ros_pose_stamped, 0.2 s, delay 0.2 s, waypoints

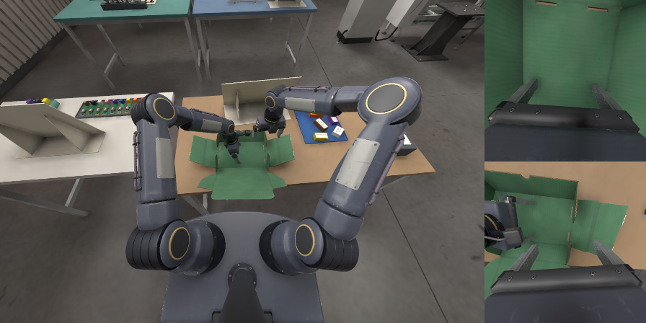R 519 -115 172, 2 4 -100, 21 -98 -4, 110. L 528 20 17, 0 -26 -97, -100 -1 0, 110. Base. Head 0 60. Camera 39 0 775, 50 0 -87, 0 -100 0
right_pose: {position: {x: 0.5188, y: -0.1146, z: 0.1715}, orientation: {x: -0.994, y: -0.104, z: -0.011, w: 0.020}}
right_gripper: {position: 0.1100}
left_pose: {position: {x: 0.5284, y: 0.0201, z: 0.0169}, orientation: {x: 0.706, y: -0.696, z: 0.093, w: 0.092}}
left_gripper: {position: 0.1100}
base: {forward: 0.0000, left: 0.0000, turn_left: 0.000}
head: {pan: 0.001, tilt: 1.050}

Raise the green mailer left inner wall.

right_pose: {position: {x: 0.4904, y: -0.1242, z: 0.1634}, orientation: {x: -0.924, y: -0.378, z: -0.048, w: -0.027}}
left_pose: {position: {x: 0.5280, y: 0.0201, z: 0.0102}, orientation: {x: 0.707, y: -0.695, z: 0.093, w: 0.090}}
base: {forward: -0.0001, left: 0.0001, turn_left: 0.000}
